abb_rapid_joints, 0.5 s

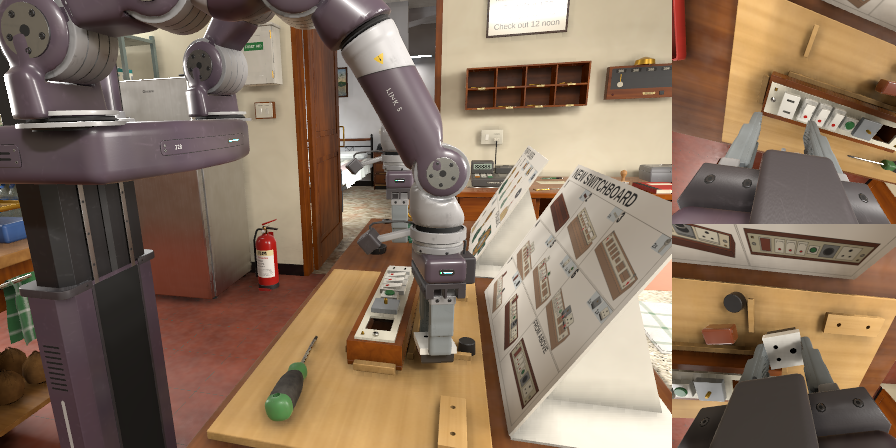R joints -8 72 7 71 0 29 -7, 534 -123 73, 0 0 -100, 27 -96 0, 43. L joints -6 36 41 81 0 22 13, 452 151 142, 0 0 -100, 12 -99 0, 55. Torso joints 869. Base. Camera 551 -662 363, -26 93 -24, 96 26 -3
T_ROB_R: MoveAbsJ [-8.0,71.9,7.4,71.5,-0.4,29.2,-7.4], vmax, fine, tool0;
T_ROB_R: g_MoveTo 42.6;
T_ROB_L: MoveAbsJ [-5.6,36.0,40.8,80.9,0.1,22.1,12.6], vmax, fine, tool0;
T_ROB_L: g_MoveTo 55.2;
Set_torso [869.4];
Set_base [0.0,0.0,0.0];

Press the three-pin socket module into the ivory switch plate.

T_ROB_R: MoveAbsJ [-13.9,58.2,12.1,85.9,-2.0,25.8,-47.5], vmax, fine, tool0;
T_ROB_R: g_MoveTo 32.6;
Set_base [-0.1,0.1,0.0];
